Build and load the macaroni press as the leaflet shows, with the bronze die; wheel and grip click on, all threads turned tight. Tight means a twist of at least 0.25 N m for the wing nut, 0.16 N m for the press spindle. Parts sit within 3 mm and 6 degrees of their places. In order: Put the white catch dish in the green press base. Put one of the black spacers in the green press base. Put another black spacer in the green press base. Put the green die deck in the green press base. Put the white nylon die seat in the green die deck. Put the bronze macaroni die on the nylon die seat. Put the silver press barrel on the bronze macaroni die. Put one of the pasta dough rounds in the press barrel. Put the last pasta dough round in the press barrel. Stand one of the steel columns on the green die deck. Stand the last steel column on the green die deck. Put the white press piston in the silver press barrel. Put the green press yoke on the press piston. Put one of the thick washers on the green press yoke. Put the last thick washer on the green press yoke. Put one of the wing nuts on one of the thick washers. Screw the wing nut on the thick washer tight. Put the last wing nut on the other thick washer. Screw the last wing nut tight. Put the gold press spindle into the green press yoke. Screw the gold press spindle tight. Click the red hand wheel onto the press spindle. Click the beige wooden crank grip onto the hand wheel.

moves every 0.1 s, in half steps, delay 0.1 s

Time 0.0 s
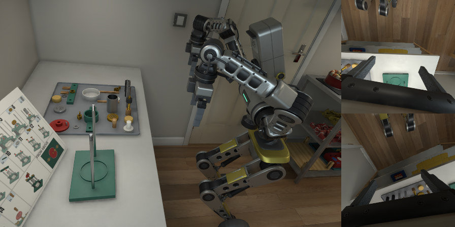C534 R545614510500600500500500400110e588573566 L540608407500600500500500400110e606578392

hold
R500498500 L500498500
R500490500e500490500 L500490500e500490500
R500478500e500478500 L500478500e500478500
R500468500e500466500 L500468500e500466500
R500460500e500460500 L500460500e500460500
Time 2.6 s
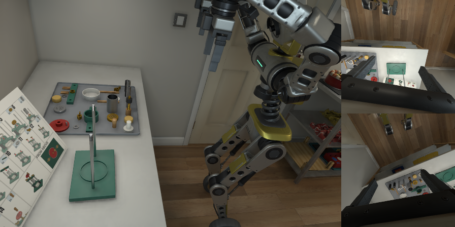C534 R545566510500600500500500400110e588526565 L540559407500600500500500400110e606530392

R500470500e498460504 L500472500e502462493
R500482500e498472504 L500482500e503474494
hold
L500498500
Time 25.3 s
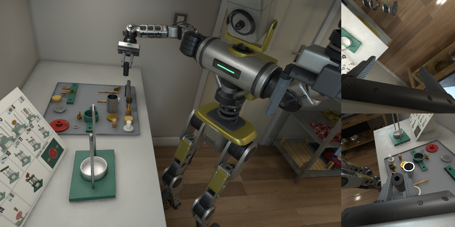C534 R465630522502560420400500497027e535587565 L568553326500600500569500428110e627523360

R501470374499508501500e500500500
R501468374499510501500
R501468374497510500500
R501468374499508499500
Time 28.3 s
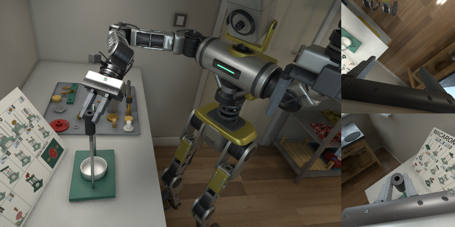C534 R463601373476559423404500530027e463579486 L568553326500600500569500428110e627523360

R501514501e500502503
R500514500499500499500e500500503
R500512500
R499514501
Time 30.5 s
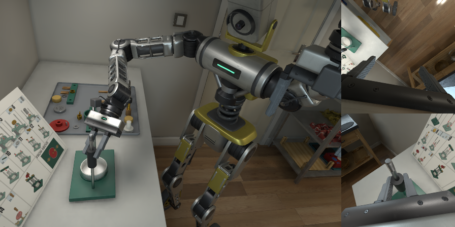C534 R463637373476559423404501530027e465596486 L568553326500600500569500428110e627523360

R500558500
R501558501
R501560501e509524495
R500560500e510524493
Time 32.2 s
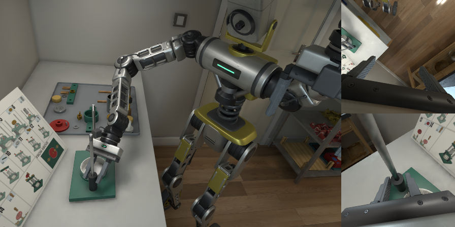C534 R463665373476559423404500530037e471611484 L568553326500600500569500428110e627523360

R503496509
R507488524
R512474544
R519458557
R517432553e483460555
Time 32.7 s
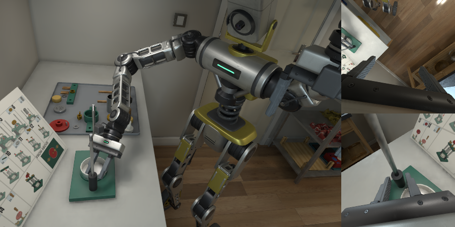C534 R465662378476559423404500530037e471610490 L568553326500600500569500428110e627523360

R511404534e478442538
R504384516501500499507
R501376504
R500374503
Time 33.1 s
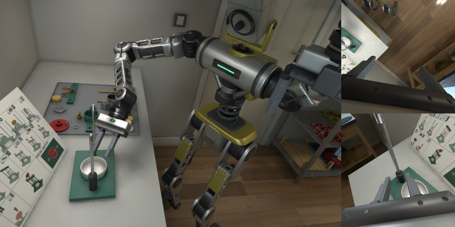C534 R467644386476559423405501530042e467600499 L568553326500600500569500428110e627523360

R498374504501502501500e486436505
R498382521507508499500e489434508
R495394549514520495500e494436514
R493428585523532489500
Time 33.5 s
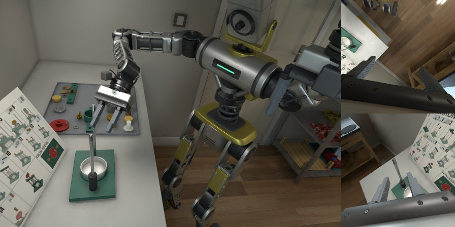C534 R467617388475561425405500532044e464586500 L568553326500600500569500428110e626523360

R492474616531544484500
R493512631534550478500
R494530636534552475500
R496538637532552472500
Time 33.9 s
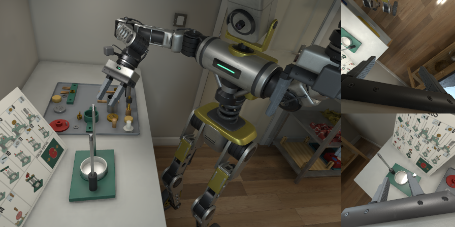C534 R466609411464577448419501558044e465578508 L568553326500600500569500428110e627523360

R497540636529552469500
R500542636526554467500
R501540634523554467500
R503538633521552464500
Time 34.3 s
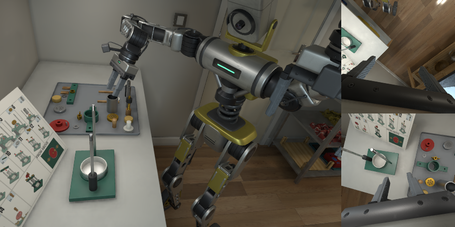C534 R466617439469592478446501584044e469577521 L568553326500600500569500428110e627523360

R504538632515552461500
R506538630511552459500
R506534627508552459500
R506532625505550459500e579492577
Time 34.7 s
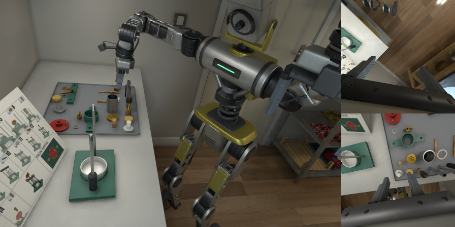C534 R467625467492600497481501598044e481576540 L568553326500600500569500428110e627523360

R506532622501550460500e581496567
R506532619497550462500
R507530618494550462500
R507530618491550462500
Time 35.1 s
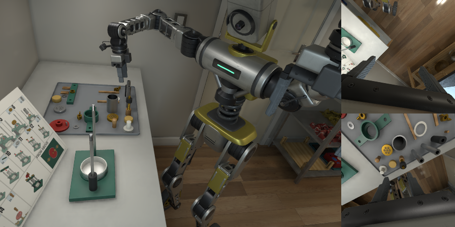C534 R468631493520598495519501598044e499574555 L568553326500600500569500428110e627523360

R503528616487550463500
R500528613482550464500e542502518
R500530610479550467500
R499538598479544473500
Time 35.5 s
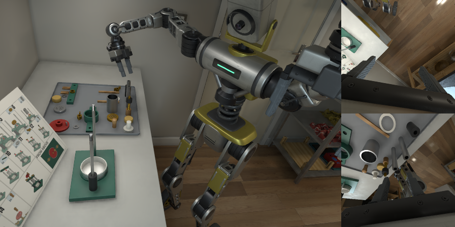C534 R469638518541587473554500584044e511572561 L568553326500600500569500428110e627523360

R497552578483534480500
R496564551489522488500
R498568527494512494500
R500562511e473518490
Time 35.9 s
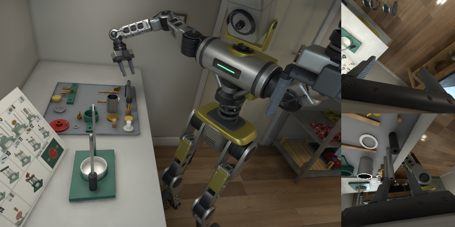C534 R469648535544575451574500567044e509575560 L568553326500600500569500428110e627523360

R500550503e479518490 Le497506500
R499534501e487514493
Re494506497
R500504500
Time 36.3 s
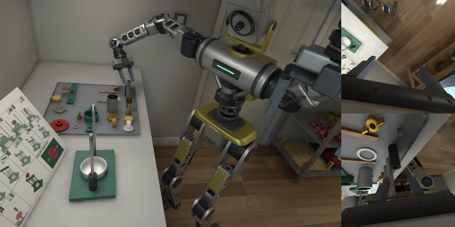C534 R469659537544574449575500566044e505579558 L568553326500600500569500428110e626524360

hold
hold
R500514500500502500500
R500530500
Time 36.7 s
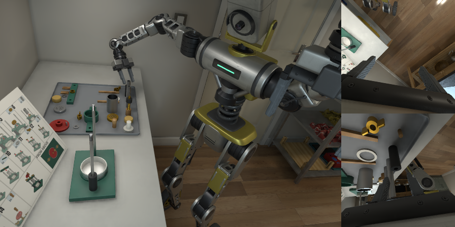C534 R469659536544574450575500566044e505579558 L568553326500600500569500428110e627524360

R499540499
R499542499
R500534500e465500481
R499524501
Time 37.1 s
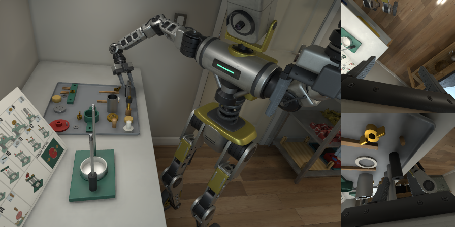C534 R469667536544574449576500565044e500581555 L568553326500600500569500428110e627524360

R499514501
R500504500
hold
R500500500500500500493
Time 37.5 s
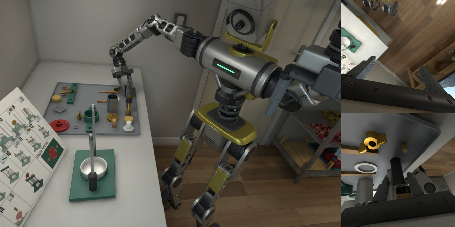C534 R469670536544574449576500565044e496580553 L568553326500600500569500428110e627523360

R500500500
R500500500500500500493
hold
R500500500500500500493
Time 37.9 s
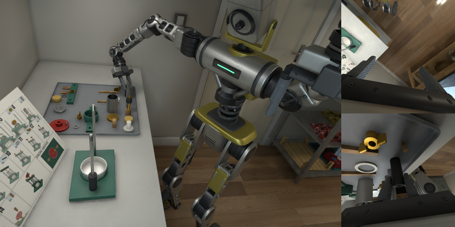C534 R469670536544574449576500565029e496580553 L568553326500600500569500428110e627523360

hold
R500500500500500500493
hold
hold
R500500500500500500504
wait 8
R500484500
R500466500
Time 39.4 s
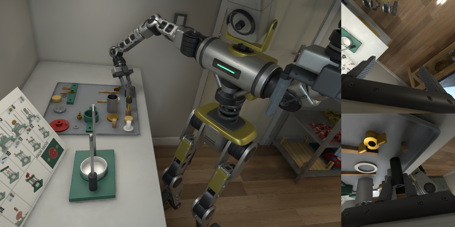C534 R469670536544574449576500565026e496580553 L568553326500600500569500428110e627523360

R500450500
R500440500
R500422500
R501404499e545478521
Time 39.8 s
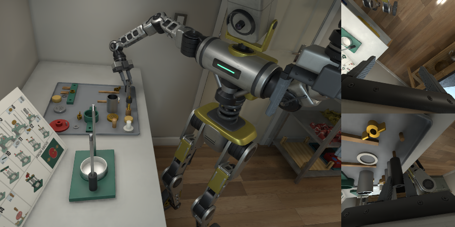C534 R468661536543575449576500565026e503577557 L568553326500600500569500428110e627523360

R500388492499498499500e545476518
R499382479499496499500e538478514
R495396449499492499500e520484506
R493416418499490499500
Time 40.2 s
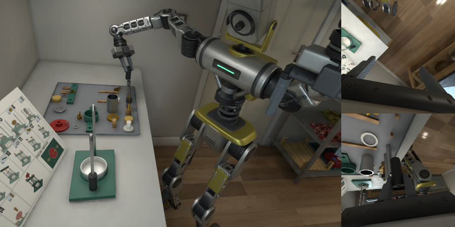C534 R468638535544575450575500566026e512572561 L568553326500600500569500428110e627524360

R491440392499486499500
R490458382499486499500
R490468380499486499500
R488468381500486500500
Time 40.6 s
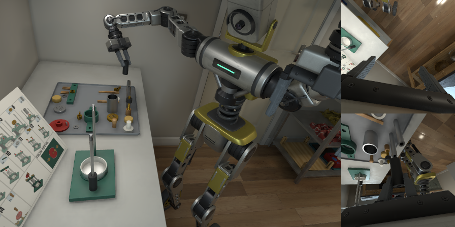C534 R467624514549575455569500573026e508571559 L568553326500600500569500428110e627523360

R488468381500484500500
R490468380497484500500
R490468380497486500500
R490466382500486500500
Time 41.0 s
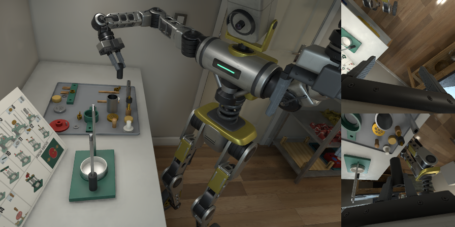C534 R464617489554574461560499580026e494573551 L568553326500600500569500428110e627523360

R490466382500486500500
R488468381500486500500
R488468381499484501500
R488468381499484501500e436502395
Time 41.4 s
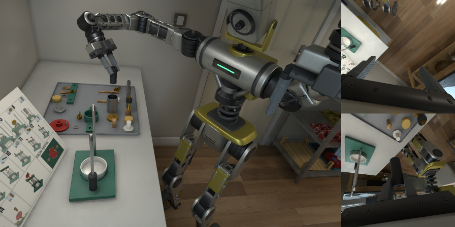C534 R462610463558574467551499586026e477578535 L568553326500600500569500428110e627523360

R490468382500486500500
R488468381500486500500
R488468381500486500500
R490470382497486500500
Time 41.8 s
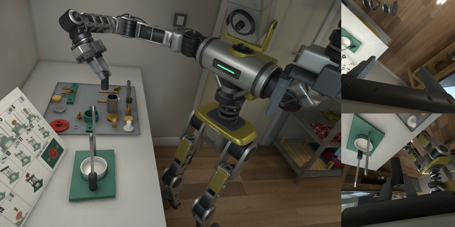C534 R459603438561574474540499592026e465577511 L568553326500600500569500428110e627523360

R492474391499486501500
R494484407499488501500
R496504440500492500500
R496522473
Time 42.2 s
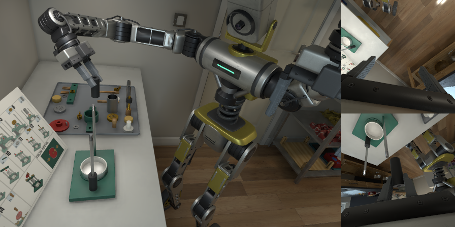C534 R458598415564574480531500595026e463574483 L568553326500600500569500428110e627523360

R497522494
hold
hold
hold
